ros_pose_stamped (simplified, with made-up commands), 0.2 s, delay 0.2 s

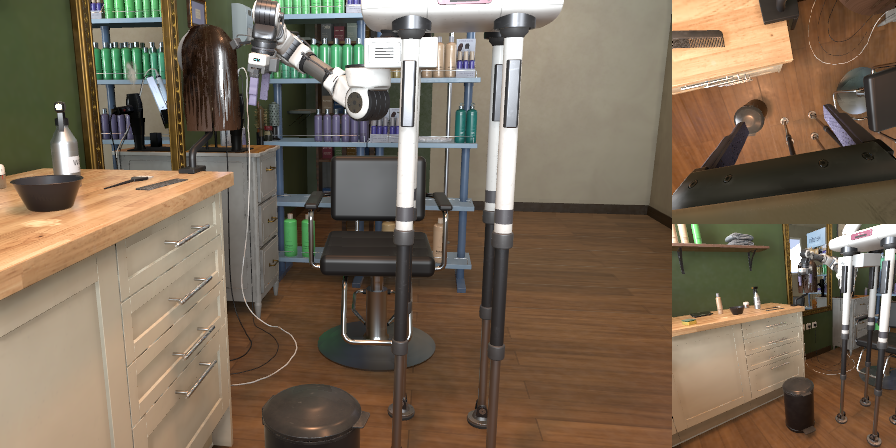R 525 165 1126, 16 -10 -98, 1 -99 11, 105. Camera 52 1786 1153, 15 -96 -22, -99 -16 0
pose: {position: {x: 0.5245, y: 0.1647, z: 1.1260}, orientation: {x: 0.995, y: 0.011, z: 0.081, w: 0.053}}
gripper: {position: 0.1050}

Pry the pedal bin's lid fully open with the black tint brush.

pose: {position: {x: 0.5497, y: 0.1805, z: 1.1187}, orientation: {x: 0.979, y: -0.043, z: 0.198, w: 0.025}}
gripper: {position: 0.0980}
